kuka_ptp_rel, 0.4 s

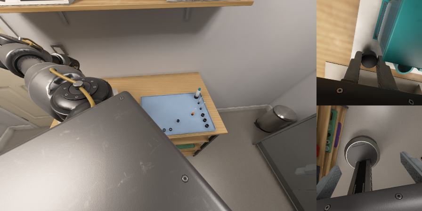R joints 125 33 -105 130 -74 25 -173, 408 -206 413, 0 0 -100, 0 -100 0, 110. L joints 82 111 -130 72 -44 16 -64, 43 792 111, 0 0 -100, 85 -52 0, 27. Torso joints 915. Base. Head 52 54. Camera 96 58 752, 37 46 -81, 78 -62 0

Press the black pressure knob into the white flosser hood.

L: PTP_REL {A1 2.12, A2 -0.97, A3 -4.24, A4 -0.95, A5 2.30, A6 0.39, A7 0.82}
L: GRIP(17.1)
